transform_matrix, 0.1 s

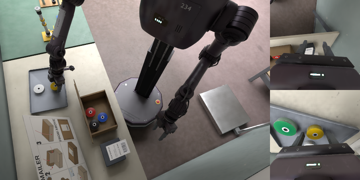R 431 -478 806, 30 -15 -94, 43 90 0, 75. L 423 202 951, 47 0 -88, 59 74 31, 56. Base. Camera 688 58 1819, -44 -8 -90, -46 88 15
right matrix: -0.851 0.427 0.305 0.431 0.401 0.904 -0.146 -0.478 -0.338 -0.002 -0.941 0.806; gripper: 0.075
left matrix: -0.656 0.592 0.468 0.423 0.669 0.743 -0.003 0.202 -0.350 0.311 -0.884 0.951; gripper: 0.056
base: 0.000 0.000 0.000

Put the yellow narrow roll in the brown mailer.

right matrix: -0.851 0.427 0.305 0.431 0.401 0.904 -0.146 -0.477 -0.338 -0.002 -0.941 0.807; gripper: 0.045
left matrix: -0.656 0.592 0.468 0.422 0.669 0.743 -0.003 0.202 -0.350 0.311 -0.883 0.951
